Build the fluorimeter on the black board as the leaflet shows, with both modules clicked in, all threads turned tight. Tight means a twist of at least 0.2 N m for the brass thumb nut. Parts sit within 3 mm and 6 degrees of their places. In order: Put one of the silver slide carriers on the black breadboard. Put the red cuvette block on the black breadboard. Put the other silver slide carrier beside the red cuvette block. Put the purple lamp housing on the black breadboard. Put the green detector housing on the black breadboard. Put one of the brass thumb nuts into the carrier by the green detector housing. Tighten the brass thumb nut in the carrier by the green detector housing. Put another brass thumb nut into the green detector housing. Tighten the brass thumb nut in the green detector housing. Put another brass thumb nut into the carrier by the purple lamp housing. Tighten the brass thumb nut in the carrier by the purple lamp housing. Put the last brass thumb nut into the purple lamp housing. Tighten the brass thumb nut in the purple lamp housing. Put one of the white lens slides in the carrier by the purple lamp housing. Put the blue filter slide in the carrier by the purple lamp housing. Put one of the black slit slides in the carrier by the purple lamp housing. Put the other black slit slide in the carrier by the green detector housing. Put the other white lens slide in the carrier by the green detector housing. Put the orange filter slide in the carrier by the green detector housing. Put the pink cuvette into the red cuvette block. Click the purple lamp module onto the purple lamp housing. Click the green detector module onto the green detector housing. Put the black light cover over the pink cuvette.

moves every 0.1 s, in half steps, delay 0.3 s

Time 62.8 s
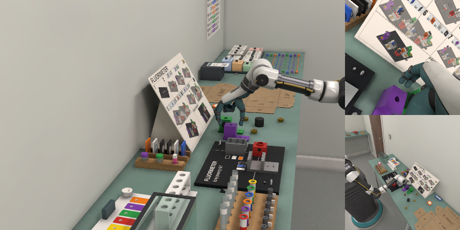C520 R551661658500600500404500528060t515509625i524584626m506584626r490540566l479539559e648624624

hold
R501498497t500504500i500496500m500495500
R501500497
Rt500504500i500496500m500495500
Rt500504500i500495500m500494500
Rt500504500i500495500
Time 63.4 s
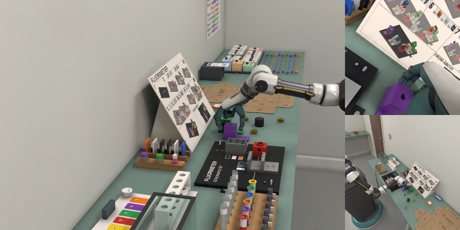C520 R551665658500600500404500528058t515510625i524583626m506583626r490540566l479539559e648625623

Rt500504500i500495500m500494500
Rt500504500i500494500m500494500
Rt500505500i500494500m500499500
Rt500500499i500494500
Rt500511498i500495499m500494498r500500499
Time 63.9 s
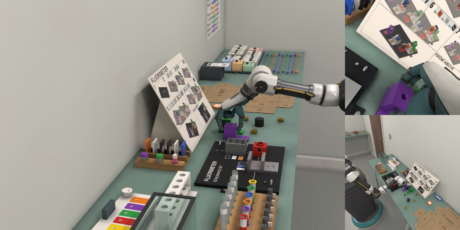C520 R550665658500600500404500528044t515516625i524575626m506575626r490540566l479539559e648625622

Rt501522495i499490497m500488496r500500497l501501498
Rt503531492i498487496m500485495
R501490497r500500497l501500497
R501480497t503530492i498486496r500500497l500500498
R503458496r500500497l500500498
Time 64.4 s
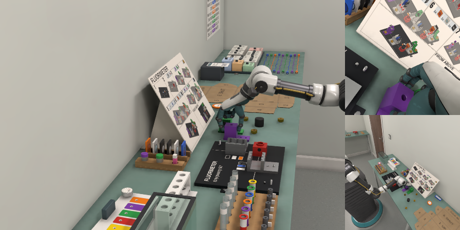C520 R551665658500600500404500528039t515517624i524571626m506572625r490540565l479539559e648625622

R505436493r500500497l500500498
R517416477500506500500
R531414458500510500500r500501497l500501498
R550432434500518500500
R560460419500520500500l500501498
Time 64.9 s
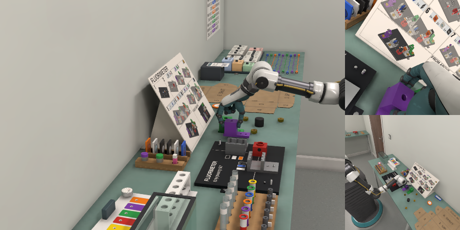C520 R551660658500600500404500528038t515518624i523571625m506571625r490540561l479539555e649624624

R560482419499520498500r500501498l500501498
R549492432499516498500
R530496459499512498500
Rr499502499
hold
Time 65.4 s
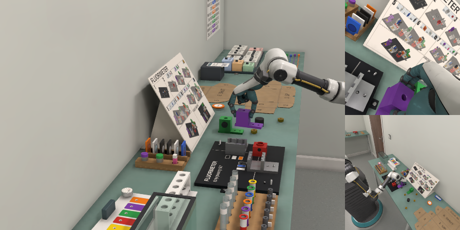C520 R561647644500600501408499540038t515518624i523571625m506571625r490541557l478541552e658627623

R499496498
hold
B499502504
B495508516
B490517534
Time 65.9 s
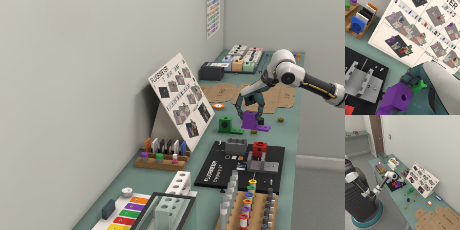C520 R565647640500600500411500545038t515518624i523571625m506571625r490543556l478541551e660630619

B485525551
B481531564
B479533569
B478534570
B480531564
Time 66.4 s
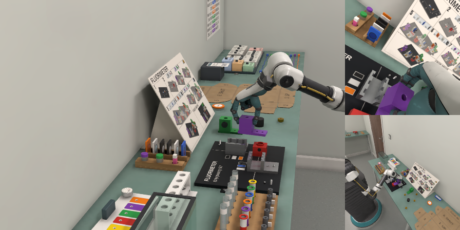C520 R559648625501600500407501537038t515518624i523571625m506571625r490543556l478541551e655630611

B484525554
R502498504 B489517539
B494509521
hold
hold
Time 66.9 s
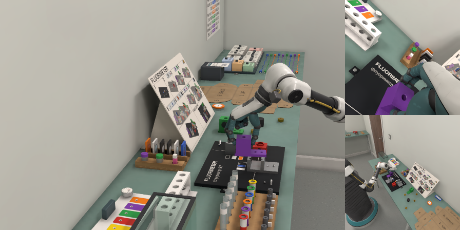C520 R551647580500600501401500515038t515518624i523571625m506571625r490543556l478541551e647630591

hold
hold
hold
hold
hold
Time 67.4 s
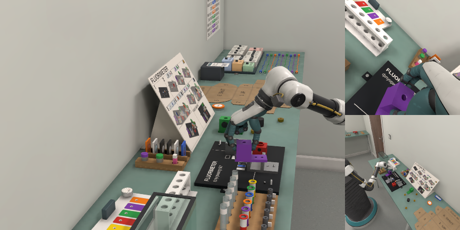C520 R549648575501600500401500511038t515518624i523571625m506571625r490543556l478541551e646630588

hold
hold
hold
hold
hold
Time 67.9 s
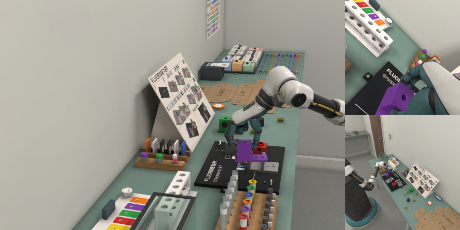C520 R550647574500600500401500511038t515518624i523571625m506571625r490543556l478541551e646630587

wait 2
R513510479500510500500
R525526463500518500500
R536540448500526500500
R535536451501524502500
R525524466500516500500
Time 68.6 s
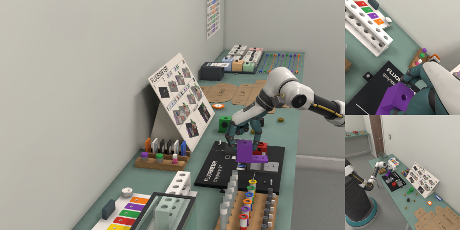C520 R551649573500600500401500514038t515518624i523571625m506571625r490543556l478541551e646631586

R512510484500508500500
hold
R500496500
hold
hold
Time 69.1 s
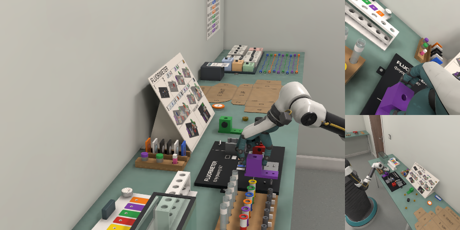C520 R556655565500600500404500528038t515518624i523571625m506571625r490543556l478541551e653638569

hold
R500496496
R500496496
hold
hold
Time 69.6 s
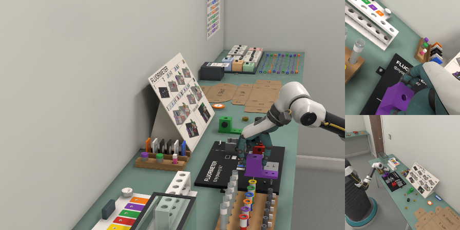C520 R556655565500600500404500528038t515518624i523571625m506571625r490543556l478541551e653638568

hold
R498496501502500499500
R495498503504500498500
R495502503
R497508499
R501510497
R502510499
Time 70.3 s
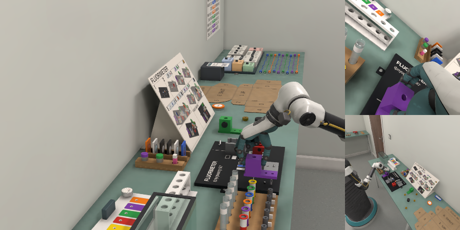C520 R556655565501600501404500528038t515518624i523571625m506571625r490543556l478541551e652638568

R502510499
R502516499
R503520496
R501520497
R501512497
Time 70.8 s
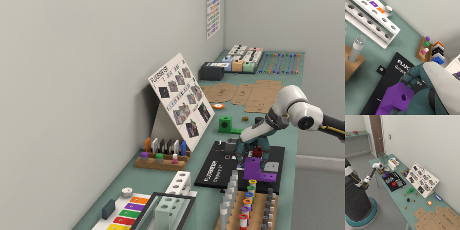C520 R555658565501600501404500528038t515518624i523571625m506571625r490543556l478541551e652638567

hold
hold
hold
hold
hold
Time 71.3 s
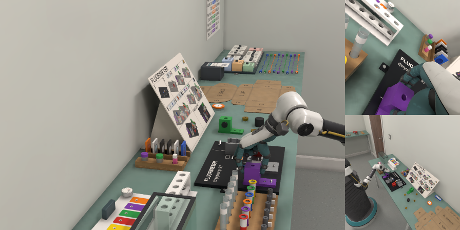C520 R555662565501600502404501528038t515518624i523571625m506571625r490543556l478541551e654639567

R502496499
hold
R500496500
hold
Rt502530492i500486497m499485495
hold
R501498497t501523495i499490498m500489497
R501496497t500508499i499497499m500496499
Rt500499500i499501500m500501500
R501494497t500497500i499503500m500503500
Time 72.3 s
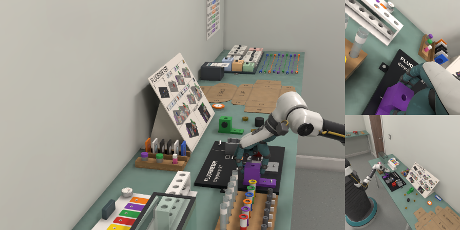C520 R555662566501600501404500528038t515518624i525571625m506571625r490543556l478541551e654639567

R501490497t500496500i499505500m500505500
R502474499t500493500i500509500m500510500r500498504l500499502
R500458500t500496500m500507500r500499504l501498505
R498444505t500499500r500498507l501498505
R493442516500498500500i500501500l500500502
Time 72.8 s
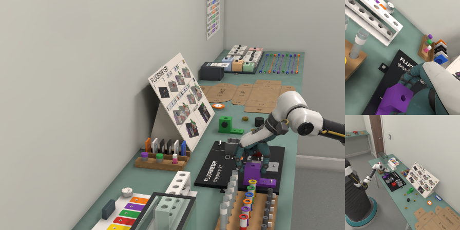C520 R555662565501600501404500528047t515514624i523576625m506576625r490543556l478541551e654639567

R476454543500494500500r500501503l500500502
R459474571500490500500t500501500r500500502l501499502
R447490591498488501500r500500502l501499503
R445496594498488501500
R446494593498488501500r500500501
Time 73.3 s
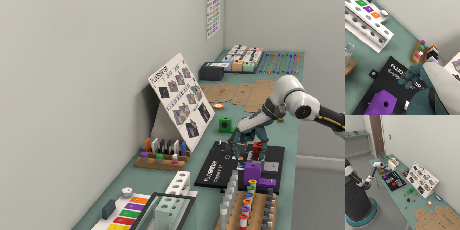C520 R552651570501600501403500526055t515511624i523582625m506582625r490541564l478539557e649636573

R449494590499488503500
R457494579499490503500
R464494563499492503500
R479494537
hold
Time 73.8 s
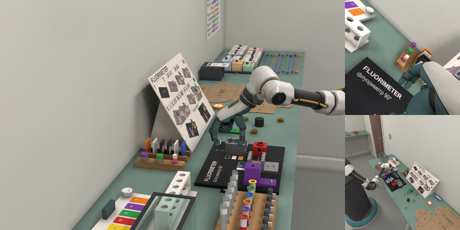C520 R540651592500600500401500516055t515512624i523582625m506582625r490541566l479539559e642623597

R500498500
hold
hold
B500498499
B500493497
B499485493
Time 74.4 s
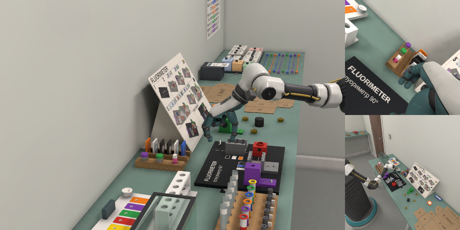C520 R536650599500600500401500513055t515512624i523582625m506582625r490541566l479539559e639618602

B498476489
B498469486
B498463483
B497458481
B496454479
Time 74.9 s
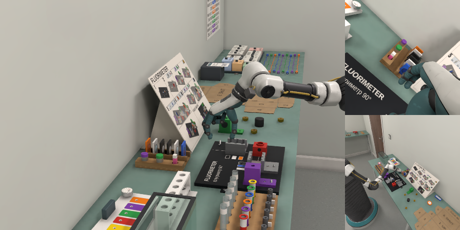C520 R536650606499600500401499515055t515512624i523582625m506582625r490541566l479539559e640618608

B496453479
B496452478
B496453479
B497456480
B497460482
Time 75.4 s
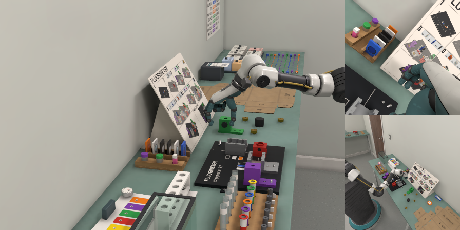C520 R540650638500600500402500522055t515512624i523582625m506582625r490541566l479539559e643618632

B498466484
B498473487
B499480490
B499488494
hold
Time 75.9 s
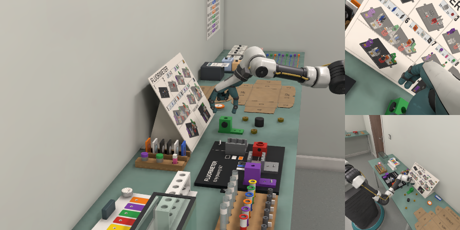C520 R546651669499600500404500528055t515512624i523582625m506582625r490541566l479539559e649618655

hold
hold
hold
hold
R501498502
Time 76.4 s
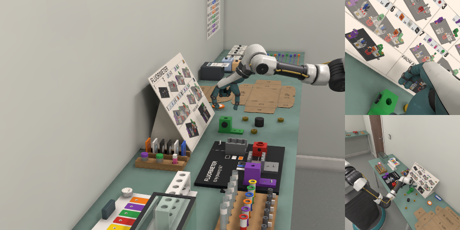C520 R548650676499600500405499530055t515512624i523582625m506582625r490541566l479539559e651618661

hold
hold
hold
hold
R501518497
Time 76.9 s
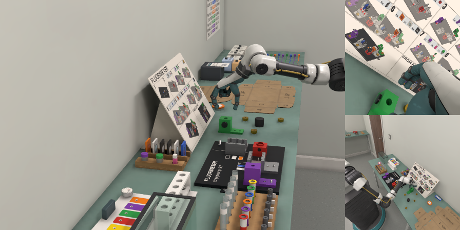C520 R548650677499600500405500530055t515512624i523582625m506582625r490541566l479539559e651618661

R499542498
R500560500
R498558501
R499548498
R501538497502500499500
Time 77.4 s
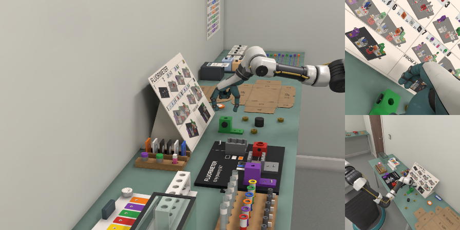C520 R548654676499600500405500530055t515512624i523582625m506582625r490541566l479539559e651619660

R501520497
hold
hold
hold
Rt500505500i500495500m500495500
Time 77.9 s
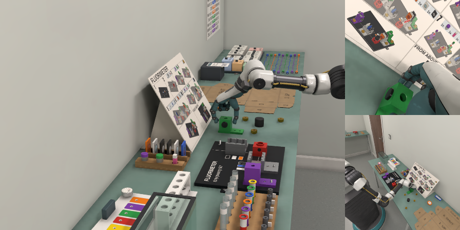C520 R548665677500600500405500530055t515512624i523582625m506582625r490541566l479539559e650623655

R501498497
Rt500505500i500495500m500495500
Rt500504500i500495500m500495500
R502498499t500504500i500495500m500495500
Rt500499500i500495500m500495500
Rt500505499i500498499m500498499
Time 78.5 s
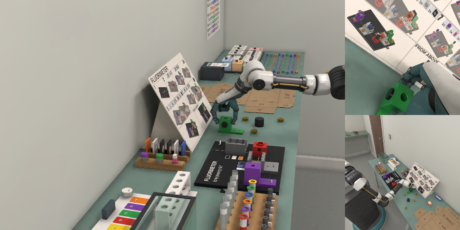C520 R548665677500600500405500530045t515516624i523576625m506576625r490541566l479539559e650623655

Rt501517497i499494499m500494498r500500498l500501499
Rt502528493i499490497m500490496r500500497l501500497
R501496497t502529492i499487497m500487496l501500497
R501490497t502529492i499485496m500486495r500500497l501501497
R501480497i499485497r500500497l501500498
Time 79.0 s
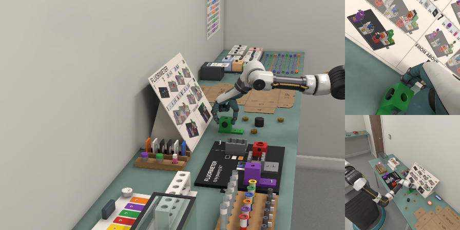C520 R548665677500600500405500530039t515518624i523573625m506573625r490541565l479539558e650623655

R499456494500498500500l500500498
R499436489500492500500r500500497l500500498
R495428475500480500500
R493438463500468500500t503529492r500501497l500501498
R490456453500460500500
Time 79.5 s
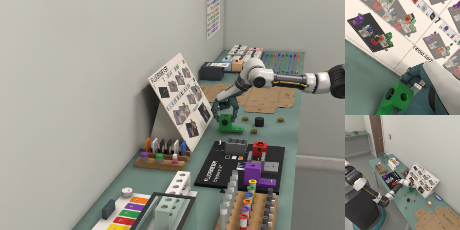C520 R548661676500600500404500530038t515519624i524572625m507573625r490540560l479539554e650623656

R489474451500456500500
R488488449500456500500r500501499l500501499
R489492451498458501500
R491494450498458501500
R491494450500458500500r499501499l500501500
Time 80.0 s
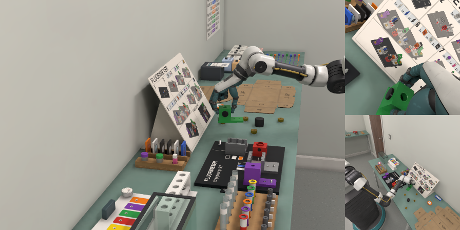C520 R546651668500600501400500502038t515519624i524572625m507573625r490541557l479540552e648619659

R489494451500458500500
R489494451500458500500
R489494451500458500500
R489494451500458500500
R492494452500458500500
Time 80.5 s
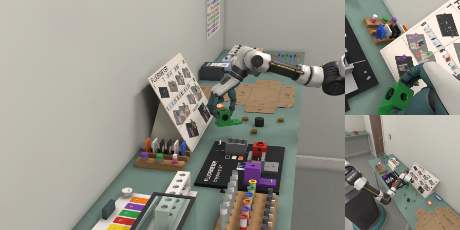C520 R543651657500600500405500469038t515519624i524572625m507573625r490543556l478542551e643620656

R492494452500458500500
R492494452500458500500
R489494451500456500500
R491492450500456500500t504529492
R491494450500458500500
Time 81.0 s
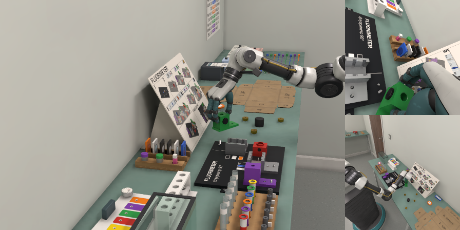C520 R540651646500600500421500439038t515519624i524572625m507573625r490543556l478542551e635620650

R492494452500458500500
R490494453500458500500
R490494453500458500500
R490500453500460500500
R494514460500466500500
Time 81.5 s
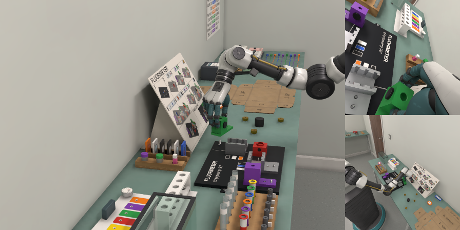C520 R537651635500600500447500415038t516519624i524572625m507572625r490543556l478542551e625618642

R496528468500474500500
R499524482500486500500
hold
hold
hold
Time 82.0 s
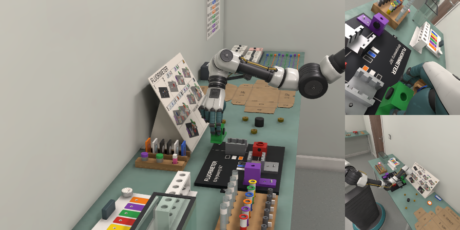C520 R535655626500600500472500404038t516519624i524572625m507572625r490543556l478542551e616615633

hold
hold
hold
R504494498
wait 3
R501502497502500499500
R500508496501500497500
R500510496
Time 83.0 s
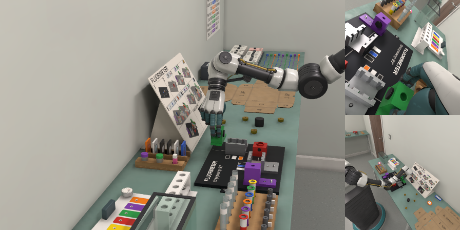C520 R535655626500600500473500404038t516519624i524572625m507572625r490543556l478542551e615614632

R501508497
R502510499
R504516498
R504520498
R504520498
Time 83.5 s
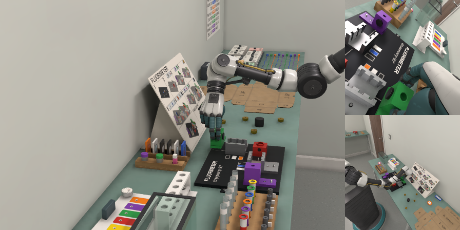C520 R535658625501600500473500404038t516519624i524572625m507572625r490543556l478542551e614614631

R502512499
hold
hold
hold
Rt501515497i499493498m499493498
